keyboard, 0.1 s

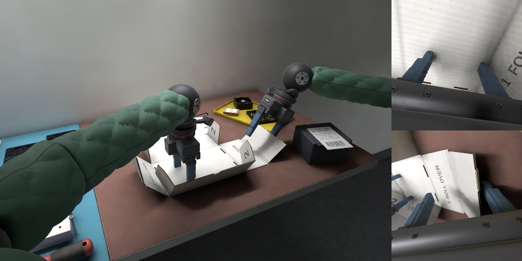R 197 455 743, -50 83 -24, 75 55 36, 85. L -34 483 602, 0 100 0, 43 0 -90, 80. Base. Camera 1317, 0 50 86, 100 0 0

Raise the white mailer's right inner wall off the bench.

R> a5 r1 s2 k1 j2
